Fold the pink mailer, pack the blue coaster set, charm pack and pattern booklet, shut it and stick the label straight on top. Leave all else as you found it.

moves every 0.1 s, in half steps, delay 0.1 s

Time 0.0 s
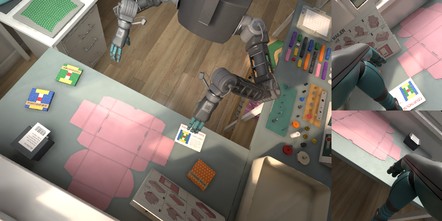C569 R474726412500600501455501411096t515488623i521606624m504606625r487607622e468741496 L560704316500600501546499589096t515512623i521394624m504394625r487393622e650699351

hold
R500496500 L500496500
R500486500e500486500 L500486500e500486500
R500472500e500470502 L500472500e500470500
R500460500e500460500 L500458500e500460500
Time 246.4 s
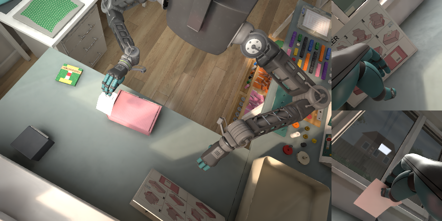C569 R469706343460547421479412458000t515543624i520554625m504553625r488549621e457712475 L569716274496600497571505570036t515479625i521428625m504428626r487427622e673666328

R601506484500494500500
R577508475500494500500
R550512481500492500500e519520477
R521532493e507506495
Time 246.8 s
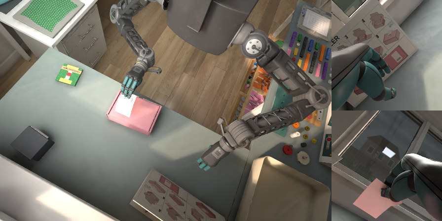C569 R488707341464547419481412457000t515543624i520554625m504553625r488549621e467721471 L569716274496600496571505570036t515479625i521428625m504428626r487427622e673666328

R506548497e507500507
R502534500e505500507
R500512500
hold
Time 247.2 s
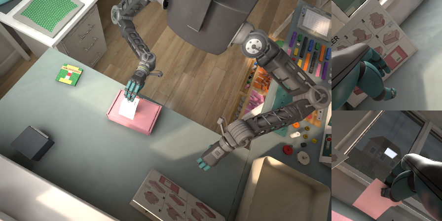C569 R490714340465547419482411457000t515543624i520554625m504553625r488549621e468722471 L569716274496600497571505570036t515479625i521428625m504428626r487427622e673666328

hold
R500516500
R500534500498500500500
R500538502496500503500
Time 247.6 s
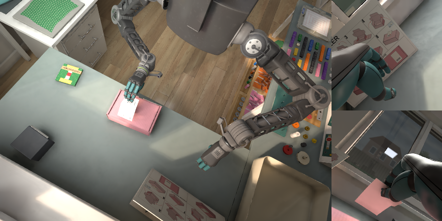C569 R490716340465546418482411457000t515543624i520554625m504553625r488549621e468722471 L569716274496600497571505570036t515479625i521428625m504428626r487427622e673666328

R503536504496500503500
R503534508496500501500
R504532514496500501500
R506534515
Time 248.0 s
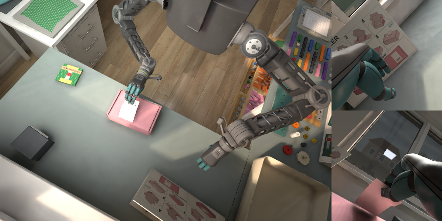C569 R490724342465543417483410460000t515543624i520554625m504553625r488549621e470723473 L569716274496600497571505570036t515479625i521428625m504428626r487427622e673666328

R506538515498500502500
R506536511496500503500
R503530508498500500500t501508497i500493497m500497499
R500514502511500494500t500503499i500498499m500499499
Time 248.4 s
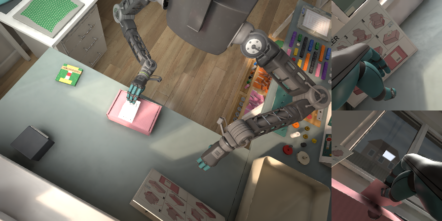C569 R492731344464541416484409462000t515543624i520554625m504554625r488549621e471722475 L569716274496600497571505570036t515479625i521428625m504428626r487427622e673666328

R497500496527502488500t500499500i500501500m500501500r500501500e498498502
R495492493532502485500t500497500i500503500m500503500r500504500
R494490489533500487500t500495500i500505500m500505500r500506500
R496492488533498487500t500480500i500516500m500516500r500520501
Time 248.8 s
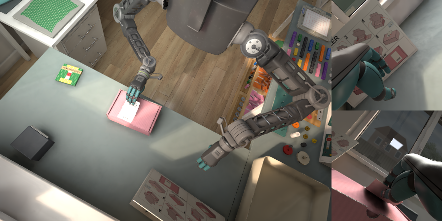C569 R491732344468559426476419446000t515541624i521556625m504556625r488551621e471722475 L569716274496600497571505570036t515479625i521428625m504428626r487427622e673666328

R497494490534500485500t500474500i500516501m500513500r500517501
R496496488534500485500t500476499i500512500m500512500
R496498488532500485500t499483498r500508500
R496498488532500485500
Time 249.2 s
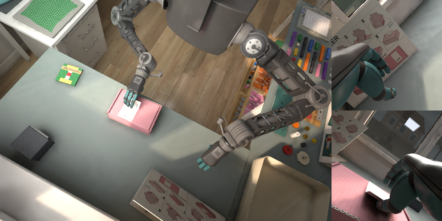C569 R490732342475578443470438428042t515515624i521573625m504571625r488569622e468723469 L569716274496600497571505570036t515479625i521428625m504428626r487427622e673666328

R496500488534500485500t499496499
R496500486534500485500t499501500
R494502487534500485500t500504501
R494504487534500485500t500506501
